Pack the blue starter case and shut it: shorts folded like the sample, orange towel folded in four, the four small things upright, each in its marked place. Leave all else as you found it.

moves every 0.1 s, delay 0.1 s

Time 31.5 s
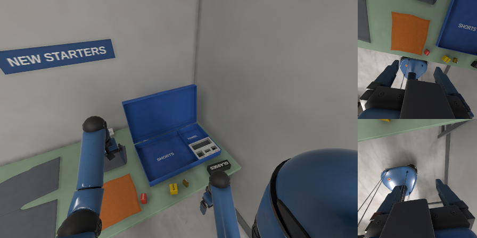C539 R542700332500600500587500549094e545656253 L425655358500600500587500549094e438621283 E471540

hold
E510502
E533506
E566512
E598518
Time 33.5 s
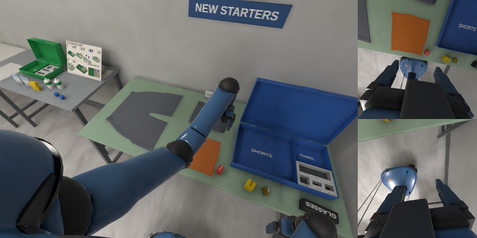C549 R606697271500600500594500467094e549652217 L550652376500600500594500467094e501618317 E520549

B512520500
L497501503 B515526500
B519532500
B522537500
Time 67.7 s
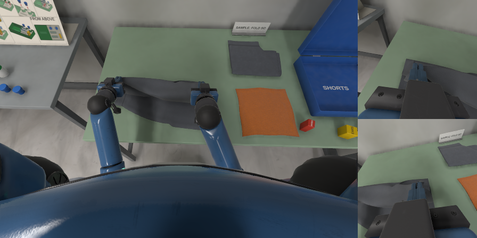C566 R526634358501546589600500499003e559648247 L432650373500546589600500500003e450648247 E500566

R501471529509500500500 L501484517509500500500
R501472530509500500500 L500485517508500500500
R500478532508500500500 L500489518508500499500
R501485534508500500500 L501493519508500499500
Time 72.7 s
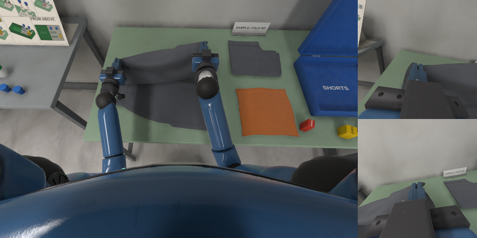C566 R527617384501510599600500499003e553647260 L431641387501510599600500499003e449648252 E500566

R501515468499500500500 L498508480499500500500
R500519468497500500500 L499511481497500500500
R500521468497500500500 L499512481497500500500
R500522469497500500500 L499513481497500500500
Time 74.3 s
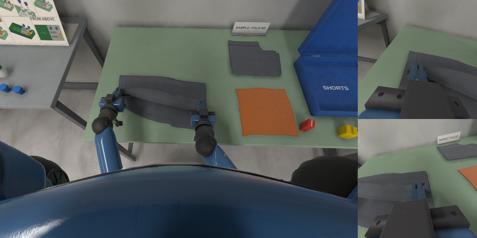C566 R527658342500536593600500499003e577643225 L430663362500537593600500500003e455646232 E500566

R500524491495500500500 L500511495494500500500
R500522491495500500500 L499510495495500500500
R500513494 L500506497497500500500
R500504498
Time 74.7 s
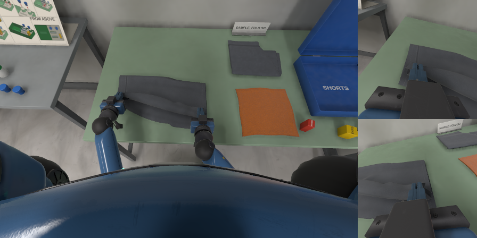C566 R527667339501542591600500499003e579642224 L430667360500543590600500500003e455646231 E500566

L500500500
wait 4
R500499500
hold
hold
hold
R500500498499500500519 L500500498500500500519
R500500496498500500531 L500499496500500500531
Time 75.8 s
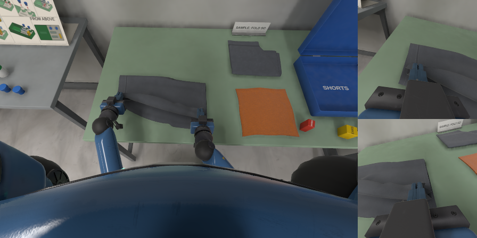C566 R527667338500542591600500499003e579642224 L430667360500544590600500500003e455646231 E500566

R500499492497500500500 L500499492499500500500
R500498489497500500537 L500498489497500500537
R500495487494500500500 L500496486494500500500
R500492484490500500500 L500492484490501501500
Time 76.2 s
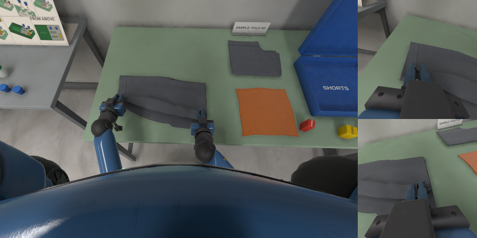C566 R527667335500547588600500499024e581641223 L430666356500547588600500500029e457646229 E500566

R500487483487500500500 L500487483487501501500
R500482483485500500500 L499481483485500500500
R499477485484500500500 L499477486484499500500
R499477489485500500500 L499477489485500500500
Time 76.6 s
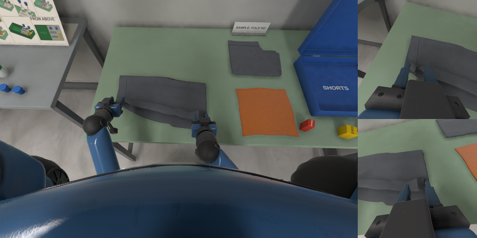C566 R527660327500564577600500500040e579642226 L430660348500563577600500499040e455647233 E500566

R500486495491500500500 L500486494490500500500
R500495499
R500499500499501500500
hold
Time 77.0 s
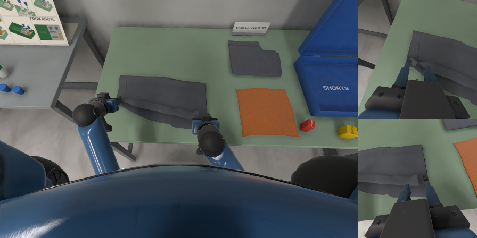C566 R527655325500572569600500500040e575644229 L430655346500572569600500500040e454647237 E500566

L500499500
R500499500 L500499501
R500495501e500495499 L500495501e500495500
R500487501e500486499 L500487500e500487499
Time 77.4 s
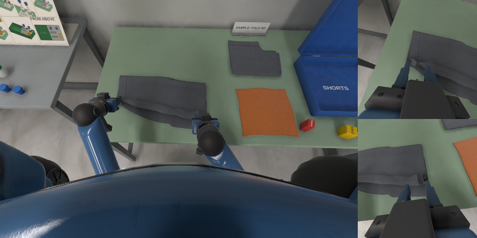C566 R527654325501572569600500499040e575644229 L430655346500572569600500500040e453647238 E500566

R500479500e500480500 L500479500e500480500
R500475499e500479500 L500475499e500479501
R500475499e499480501 L500475499e500479501
R500479500e500480500 L500479500e500480500
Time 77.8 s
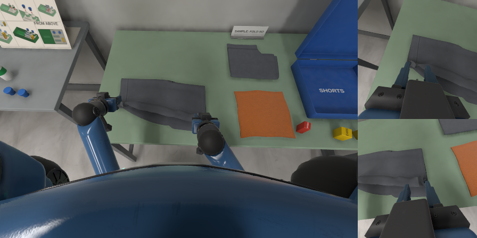C566 R527653325501572569600500499040e575643230 L430653346500572569600500500040e453646238 E500566

R500485501e502479497 L500486501e501480497
L500494500
hold
hold
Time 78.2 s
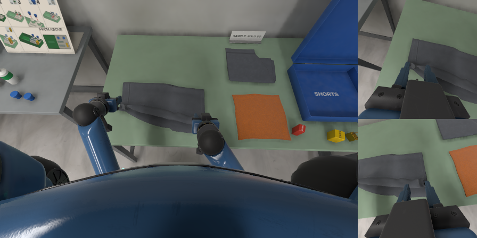C566 R527655325501572569600500499040e575644229 L430655346500572569600500500040e453648237 E500566

hold
R500499500
R500500501499500500507 L501501501499500500507
R497507507495500500500 L506507505495500500500
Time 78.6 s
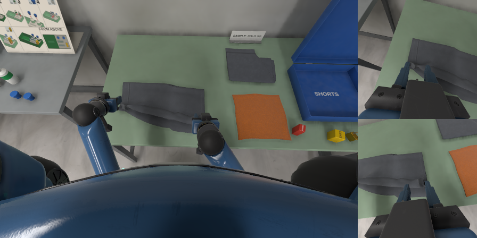C566 R527655325501573569600500499040e575644229 L430655346500572569600500500040e453647238 E500566

R494514514490500500513 L512513510490500500514
R493517518488500500500 L514517512488500500500
R493517519488500500520 L514517512488500500520
R494516518487500501500 L515516512487500500500
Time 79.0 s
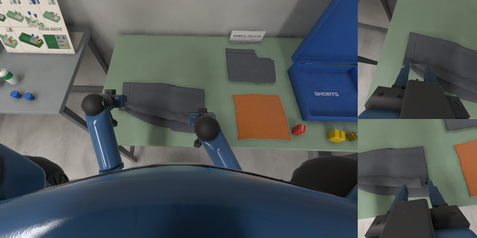C566 R525662332501583556600500499060e564647239 L436662351500583556600500500040e450648247 E500566

R494515516487500501507 L515515511487500500527
R494515516488500500500 L515515510488501500500
R493515516488500500507 L515515510488501500529
R493515517488500500500 L515516511488500500500
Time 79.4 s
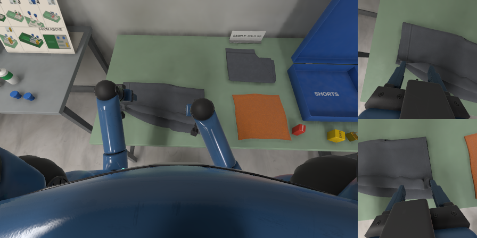C566 R521669340500592539600500499074e556648253 L443669356500592539600500499073e449647260 E500566

R494516517488500500506 L514516512488500500507
R494515517487500501500 L514515511487500500500
R494514517487500501507 L515514510487500500507
R493514517488500500500 L515514510488500500500
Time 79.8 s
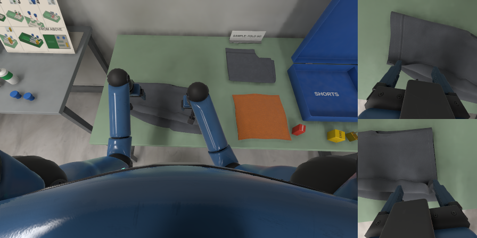C566 R519676347500598520600500499087e550646267 L449676361500598520600500500087e450644273 E500566

R493515516488500500507 L515515511488500500507
R494515516488500500500 L514514511488500500500
R495514515489500500500 L513514509489500500500
R496513510494500501500 L509514506493500500500
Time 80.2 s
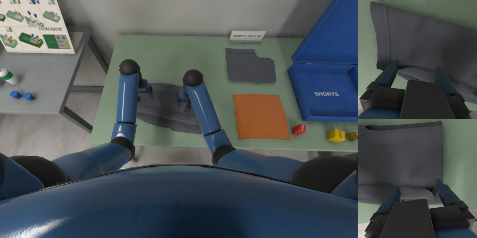C566 R516683354500600502600500499094e545641281 L455683366500600502600500500094e452640286 E500566

R499514503 L503514502
R500514499 L500514499
R500513498 L500514498
R500514499 L500514499
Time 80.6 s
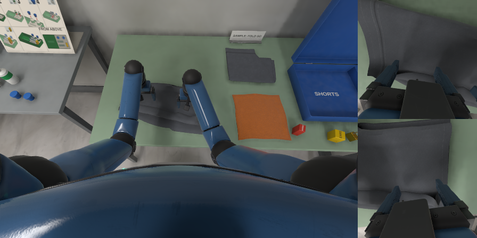C566 R516689355500600501600500499094e545641282 L456689366500600500600500500094e452639287 E500566

R500514499 L500513499
R500509493 L500508493
R500502485 L500502486
R499499481 L500499482
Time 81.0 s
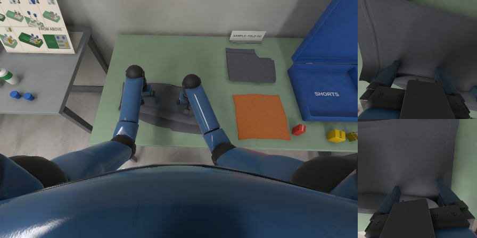C566 R516693352500600501600500499094e546643277 L456693363500600500600500500094e452641283 E500566

R499499481 L499499481
R500499482 L499500481
R500500483 L500500482
R500500483 L500500483
